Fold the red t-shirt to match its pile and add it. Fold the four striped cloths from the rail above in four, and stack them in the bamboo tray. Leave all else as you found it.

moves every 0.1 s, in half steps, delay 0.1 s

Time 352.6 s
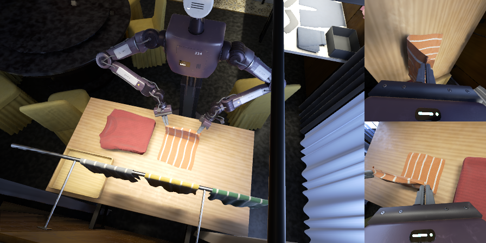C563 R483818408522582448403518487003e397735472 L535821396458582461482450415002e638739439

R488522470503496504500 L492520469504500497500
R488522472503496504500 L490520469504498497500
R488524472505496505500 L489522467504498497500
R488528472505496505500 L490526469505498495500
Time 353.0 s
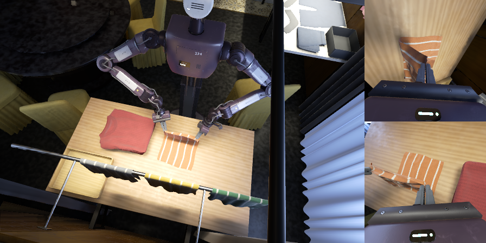C563 R480824400522584450403516484003e398736466 L533826388460584463482453413002e633745436

R488530472505496505500 L492528471507498494500e468522474
R491530473507494505500 L492528471507500494500
R491532473507494505500 L492528471507500496500
R489532474507496505500 L492530473507498496500
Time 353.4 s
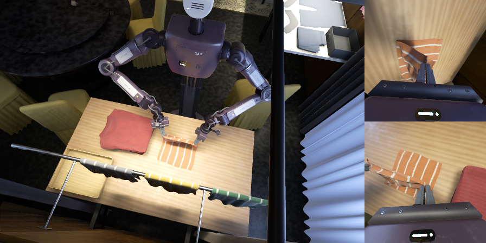C563 R478831393521587455403513481003e402738461 L531832381463587467481458411002e627750431

R489530474507496505500 L492530473507498494500
R489530474505494505500 L492528473507498494500
R491532473507494505500 L492528471507498494500
R491534477509494506500 L493532475507498494500
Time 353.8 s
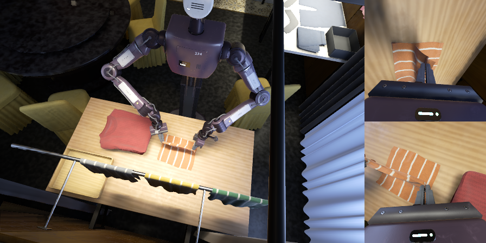C563 R476838387519590460403511477003e406741455 L529839374466590471481464409002e619755427

R491534477509494506500 L493534477509498494500
R492534479509492504500 L494532479509500492500
R492534479509492504500 L493532477509498492500
R492534481509494506500 L495534476509498494500
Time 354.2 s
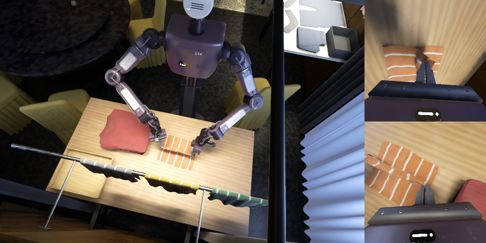C563 R474846381518593468404509473003e411744448 L527847368471593477480471406002e610759422

R492534481509494506500 L496534478509498494500
R493532483509494504500 L496530482509500492500
R495532485509496504500 L497530486511500492500
R495532487511498504500 L497530486511498494500
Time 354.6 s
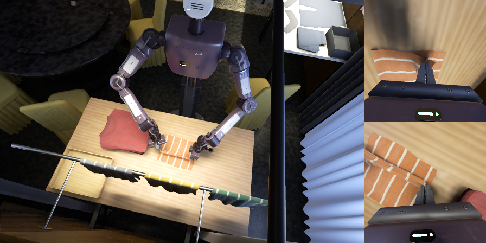C563 R472854376516596476405508469003e419747441 L525855363476596484480479404002e600761418

R496528489511498504500 L497528486509498494500
R497516495 L499516494
hold
L503498504500500498500
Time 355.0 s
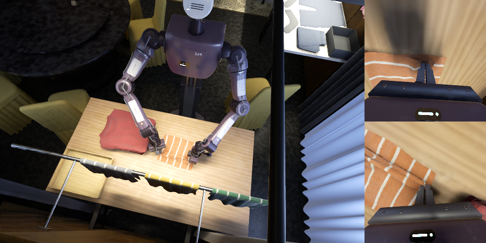C563 R471861373514597483406508468003e426749436 L524861360479597490480486403002e591762414

hold
hold
hold
R500500498500498500506 L502502498504500499510
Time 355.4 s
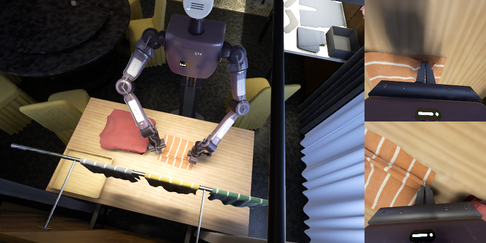C563 R471861374514597483406508468003e426749436 L524861360480597490479486403002e590762414

R497502495500498500513 L501504496508500498520
R494502493 L499504494510500498500
R493500493500500500521 L498502490512500498532
R496498493 L496500491512500498500
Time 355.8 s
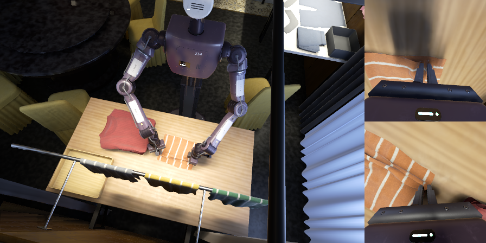C563 R471861372514597483406508467016e427749436 L525862359481598495479491403015e586761412

R496498491500500500506 L496498491510500498516
R493498487 L496498493
R495496485500500500504 L498496492500500500504
R495492485498500500500 L501494494496500501500
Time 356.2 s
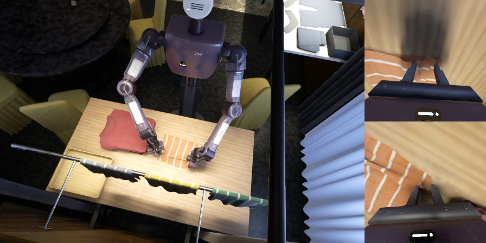C563 R469862370515597483406508467030e428749434 L523862356482598502479498402046e577758408

R497486486494500501508 L499488496492500502500
R501466494490500502500 L500468502486500503500
R506444501488500502505 L504448507480500504504
R512440508488502502500 L506442517478500504500
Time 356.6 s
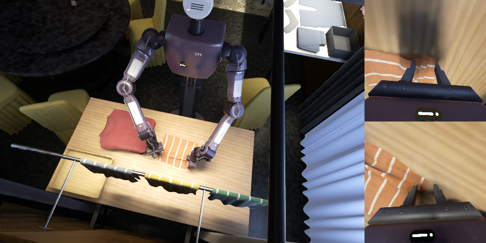C563 R468858367514597479406506466042e426747434 L523859355481598496479492403050e583759409

R517446515490500502505 L505444524480500504500
R517448515492500502500 L505448524482500504500
R517452513492500502500 L504452522484500503500
R512472508 L503472514490500502500
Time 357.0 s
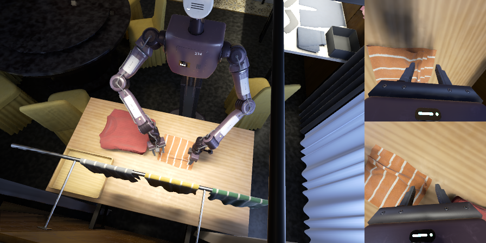C563 R471845369512595472406502467052e418743438 L524847359478596481480477405054e600759415

L501492506496500501503
hold
hold
hold
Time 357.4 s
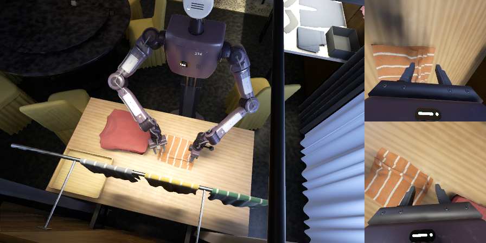C563 R473842369512595470406501466052e417742439 L525843360478595477480472406054e604759417

hold
hold
L500498502
hold
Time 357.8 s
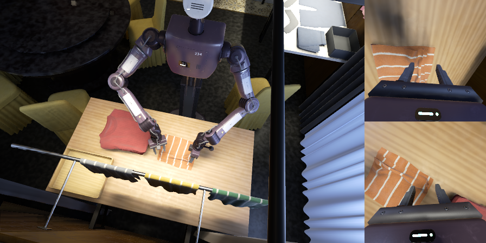C563 R473842369512595470406501466052e417742439 L525843360478595477480472406057e604759417

hold
hold
hold
R502498502
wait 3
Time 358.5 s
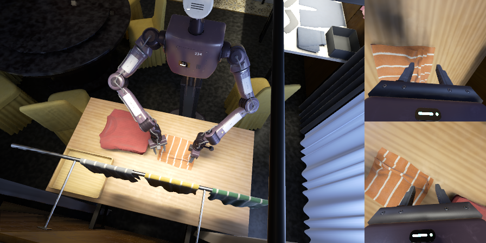C563 R473842369512595470406501466052e417742439 L525843360478595477480472406057e604759417

L489524504511498494492
L477548507520498488485
L469552510522498487500
L471552510522498487483
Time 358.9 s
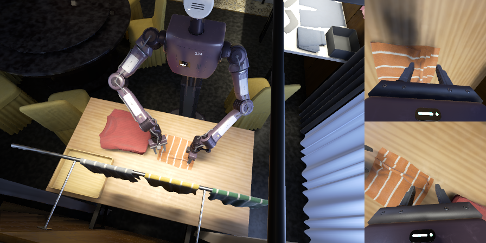C563 R473842369512595470406501466052e417742439 L521850361483598486480483404057e595760414

L481552508522500485500
L491546506518500486500
L497532505511500492500
L503520504
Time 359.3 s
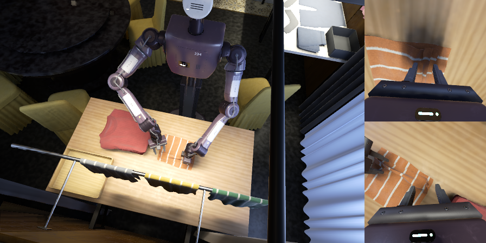C563 R473842369512595470406501466052e417742439 L517862362493600501479499402040e574760409

L505510503
L505504503500498500505
L502502500
L502502498500500500510
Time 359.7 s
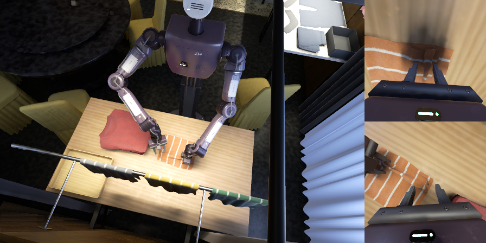C563 R473842369512595470406501466052e417742439 L517864362493600502480500402040e570759409

L502502498
L502502498500500500506
L501502496
L501502496500500500505
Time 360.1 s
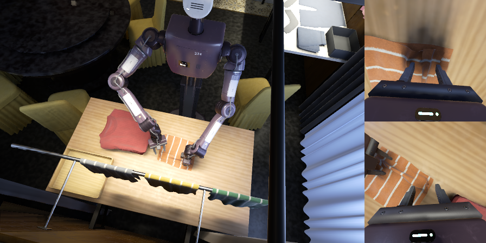C563 R473842369512595470406501466052e417742439 L517864361493600502479500402055e569758409

L502502498
L504502497500500500506
L503502495
L501500496
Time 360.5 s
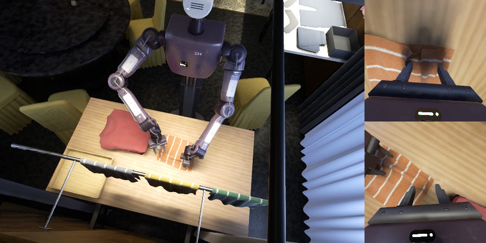C563 R473842369512595470406501466052e417742439 L516864360494600502479500402065e567758408

hold
L502496500
L502486502498498502500
L503474504495498503503
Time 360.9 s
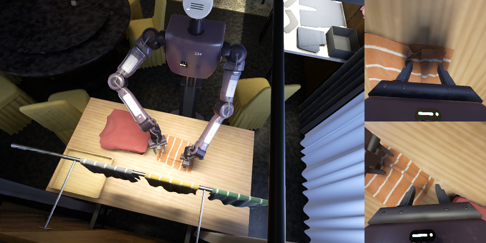C563 R473842369512595470406501466052e417742439 L516863359493600501479500402066e566757407

L507462513493488506500
L506452521493478507504
L509448525492474510500
L507450523492476510500
